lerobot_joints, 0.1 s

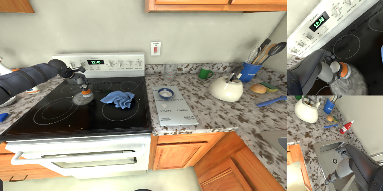R joints 99 121 -59 125 -99 98 -138, 248 -563 193, 0 1 -100, 71 -71 0, 96, tips 15 -12 123, 21 106 124, 4 106 125, -13 107 122, -28 104 102. L joints 104 58 -107 69 85 -53 22, 670 463 67, 1 0 -100, -99 -14 -1, 32, tips 14 -21 124, 24 -68 124, 6 -68 124, -10 -43 56, -22 -42 51. Torso joints 645. Base. Head 4 39. Camera 131 3 447, 78 6 -63, 7 -100 0
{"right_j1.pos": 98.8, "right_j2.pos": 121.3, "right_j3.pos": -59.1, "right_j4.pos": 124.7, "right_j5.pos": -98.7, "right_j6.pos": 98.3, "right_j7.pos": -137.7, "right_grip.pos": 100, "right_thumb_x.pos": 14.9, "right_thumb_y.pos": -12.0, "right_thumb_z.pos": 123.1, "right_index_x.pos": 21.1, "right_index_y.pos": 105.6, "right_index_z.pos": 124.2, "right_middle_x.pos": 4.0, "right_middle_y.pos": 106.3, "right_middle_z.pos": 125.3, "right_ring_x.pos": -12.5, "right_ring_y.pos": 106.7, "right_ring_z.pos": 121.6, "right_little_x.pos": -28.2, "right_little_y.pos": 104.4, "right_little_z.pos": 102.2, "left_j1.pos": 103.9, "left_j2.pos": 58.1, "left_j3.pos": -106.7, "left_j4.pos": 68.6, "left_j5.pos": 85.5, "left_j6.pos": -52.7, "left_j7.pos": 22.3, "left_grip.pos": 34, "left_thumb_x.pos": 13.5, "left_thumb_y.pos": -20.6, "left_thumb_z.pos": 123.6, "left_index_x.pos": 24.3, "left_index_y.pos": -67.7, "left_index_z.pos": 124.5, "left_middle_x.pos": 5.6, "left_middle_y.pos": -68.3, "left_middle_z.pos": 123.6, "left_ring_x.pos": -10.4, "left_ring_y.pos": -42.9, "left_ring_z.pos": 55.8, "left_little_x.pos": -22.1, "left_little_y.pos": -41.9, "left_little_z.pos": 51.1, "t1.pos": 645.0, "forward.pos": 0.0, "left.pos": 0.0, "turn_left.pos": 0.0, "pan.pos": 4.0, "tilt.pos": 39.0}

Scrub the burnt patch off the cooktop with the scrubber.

{"right_j1.pos": 98.7, "right_j2.pos": 121.0, "right_j3.pos": -58.6, "right_j4.pos": 125.1, "right_j5.pos": -98.7, "right_j6.pos": 98.8, "right_j7.pos": -137.1, "right_grip.pos": 100, "right_thumb_x.pos": 14.9, "right_thumb_y.pos": -12.0, "right_thumb_z.pos": 123.1, "right_index_x.pos": 21.1, "right_index_y.pos": 105.6, "right_index_z.pos": 124.3, "right_middle_x.pos": 3.9, "right_middle_y.pos": 106.3, "right_middle_z.pos": 125.3, "right_ring_x.pos": -12.6, "right_ring_y.pos": 106.7, "right_ring_z.pos": 121.6, "right_little_x.pos": -28.2, "right_little_y.pos": 104.3, "right_little_z.pos": 102.2, "left_j1.pos": 101.4, "left_j2.pos": 57.9, "left_j3.pos": -105.5, "left_j4.pos": 60.1, "left_j5.pos": 90.9, "left_j6.pos": -51.7, "left_j7.pos": 12.3, "left_grip.pos": 18, "left_thumb_x.pos": 18.8, "left_thumb_y.pos": -58.7, "left_thumb_z.pos": 110.0, "left_index_x.pos": 21.2, "left_index_y.pos": -50.7, "left_index_z.pos": 119.1, "left_middle_x.pos": 5.5, "left_middle_y.pos": -51.8, "left_middle_z.pos": 117.9, "left_ring_x.pos": -10.7, "left_ring_y.pos": -42.2, "left_ring_z.pos": 56.0, "left_little_x.pos": -21.5, "left_little_y.pos": -41.1, "left_little_z.pos": 50.8, "t1.pos": 644.6, "forward.pos": 0.0, "left.pos": 0.0, "turn_left.pos": 0.0, "pan.pos": 3.8, "tilt.pos": 39.0}
